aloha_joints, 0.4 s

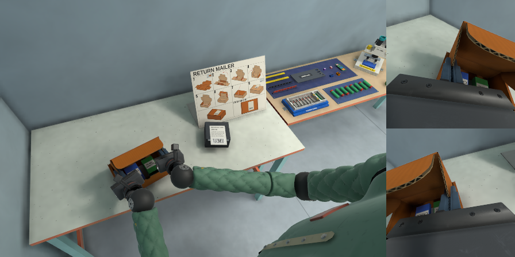R joints 17 16 -55 106 -38 -68 71, 718 37 121, 93 -5 -36, -7 -100 -6, 2. L joints -7 10 -11 115 -21 -42 34, 713 235 120, 93 11 -36, 14 -99 6, 2. Torso joints 839. Base. Camera 174 268 1007, 50 -37 -78, -55 -83 4
[-0.124, 0.175, -0.188, 2.013, -0.365, -0.742, 0.602, 0.02, 0.297, 0.288, -0.955, 1.851, -0.659, -1.190, 1.235, 0.02, 0.839, 0.000, 0.000, 0.000]

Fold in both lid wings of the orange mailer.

[-0.202, 0.043, -0.095, 1.935, -0.612, -0.376, 0.713, 0.00, 0.255, 0.299, -0.996, 1.774, -0.976, -1.084, 1.470, 0.00, 0.839, 0.000, 0.000, 0.000]
